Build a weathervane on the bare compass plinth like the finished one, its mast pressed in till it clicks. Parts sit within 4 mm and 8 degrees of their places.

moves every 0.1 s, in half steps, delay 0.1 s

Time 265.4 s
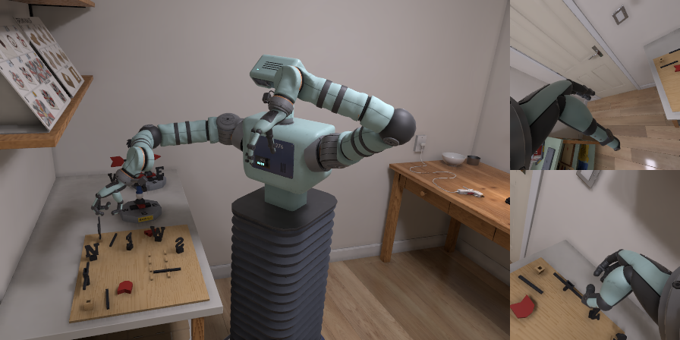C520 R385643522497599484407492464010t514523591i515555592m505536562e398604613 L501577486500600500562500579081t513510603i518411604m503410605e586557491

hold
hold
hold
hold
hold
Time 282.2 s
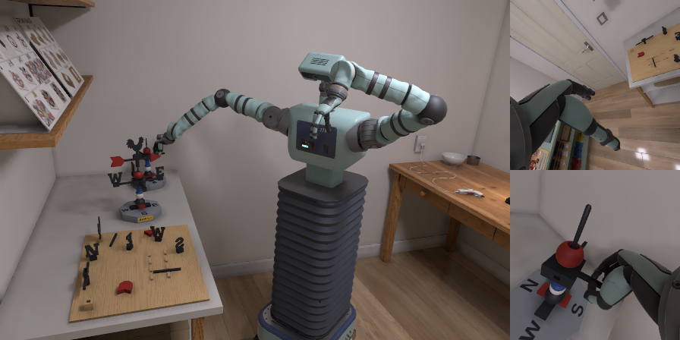C520 R370665738470594488443492582000t514529590i516545592m505538555e459585729 L548577546500600500562500578081t513510603i518411604m503410605e633557550

Rt500498500m500500499
Rt500498500i500502499
Rt500497500i500503500
Rt500494501i499507500m500500501
Rt500495500i499508500m500499504
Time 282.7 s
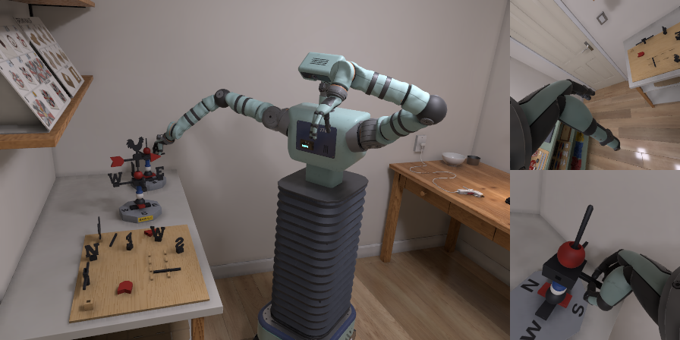C520 R370665737470595488443492582004t514526591i516548592m505537555e459585729 L548577546500600500562500578081t513510603i518411604m503410605e633557550

Rt500498500m500499506
Rm500500505
R504494500m500500504
R508478502
R515456505
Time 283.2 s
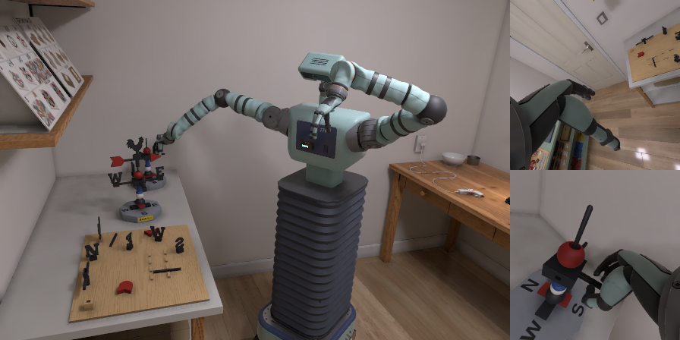C520 R370665738470595488443492582011t514523591i515556592m505537561e459585729 L548577546500600500562500578081t513510603i518411604m503410605e633557550

R522432505500498500500
R527414500501494503500
R533408483503484504500
R540412464506474505500
R543432441506468505500
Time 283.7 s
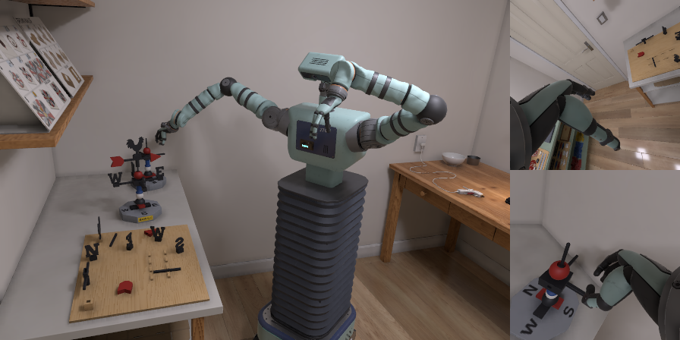C520 R376647737469594487438490578011t514523591i515556592m505536562e467569731 L548577546500600500562500578081t513510603i518411604m503410605e633557550

R544454421506466505500e540458509
R543474414506464505500
R542488413506464505500
R538498416506464505500 L504496502
R535504417506464505500
